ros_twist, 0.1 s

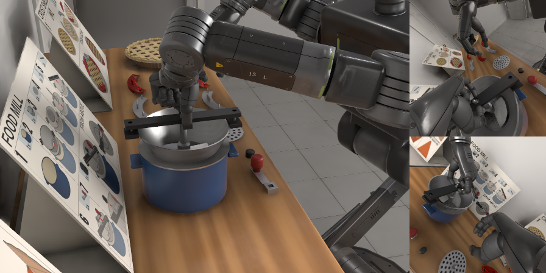R 429 -104 172, 1 0 -100, 100 0 1, 26, tips 15 26 124, 23 68 125, 6 67 125, -10 40 66, -22 39 59. L 561 34 149, 2 -4 -100, 24 97 -4, 12, tips 18 -28 107, 18 -64 107, 6 -45 63, -10 -43 56, -22 -42 51. Base. Camera 886 750 556, -40 -78 -49, -89 46 0

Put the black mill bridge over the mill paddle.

right_twist: {linear: {x: 0.000, y: 0.000, z: 0.000}, angular: {x: 0.00, y: 0.00, z: 0.00}}
right_gripper: {position: 0.026}
right_thumb: {thumb_x: 0.000, thumb_y: 0.000, thumb_z: 0.000}
right_index: {index_x: 0.000, index_y: 0.000, index_z: 0.000}
right_middle: {middle_x: 0.000, middle_y: 0.000, middle_z: 0.000}
right_ring: {ring_x: 0.000, ring_y: 0.000, ring_z: 0.000}
right_little: {little_x: 0.000, little_y: 0.000, little_z: 0.000}
left_twist: {linear: {x: 0.001, y: -0.001, z: -0.024}, angular: {x: 0.00, y: 0.00, z: 0.00}}
left_gripper: {position: 0.000}
left_thumb: {thumb_x: 0.000, thumb_y: 0.000, thumb_z: 0.000}
left_index: {index_x: 0.000, index_y: 0.000, index_z: 0.000}
left_middle: {middle_x: 0.000, middle_y: 0.000, middle_z: 0.000}
left_ring: {ring_x: 0.000, ring_y: 0.000, ring_z: 0.000}
left_little: {little_x: 0.000, little_y: 0.000, little_z: 0.000}
cmd_vel: {linear: {x: 0.000, y: 0.000}, angular: {z: 0.00}}
